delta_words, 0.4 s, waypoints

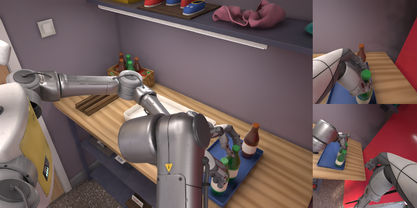R 73 478 323, 0 100 0, 94 0 35, 104, tips 9 -10 133, 25 112 135, 7 113 135, -11 113 131. L 285 666 592, 52 79 -33, -56 2 -83, 27, tips 15 -28 134, 26 -71 135, 7 -71 136, -11 -44 71. Base. Camera 1694, -1 60 80, 100 2 0

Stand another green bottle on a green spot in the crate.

R right 0 tipaway 0 L right 0 close 8t501492501i500502499m500499500r500500500 B500500500
